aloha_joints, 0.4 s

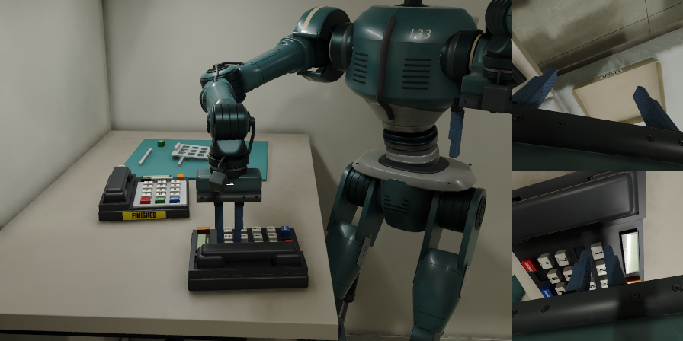R joints 76 12 -78 60 -106 91 4, 572 -74 56, 0 0 -100, 66 -75 0, 20. L joints 123 66 -109 112 106 -96 45, 398 309 238, 0 0 -100, 0 100 0, 110. Torso joints 413. Base. Camera 1300 541 497, -75 -58 -32, -61 79 1
[2.148, 1.158, -1.903, 1.963, 1.854, -1.671, 0.781, 1.00, 1.324, 0.215, -1.361, 1.042, -1.858, 1.583, 0.073, 0.18, 0.413, 0.000, 0.000, 0.000]

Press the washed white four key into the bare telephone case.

[2.148, 1.159, -1.903, 1.964, 1.854, -1.671, 0.781, 1.00, 1.345, 0.442, -1.317, 1.314, -1.813, 1.666, 0.216, 0.31, 0.413, 0.000, 0.000, 0.000]
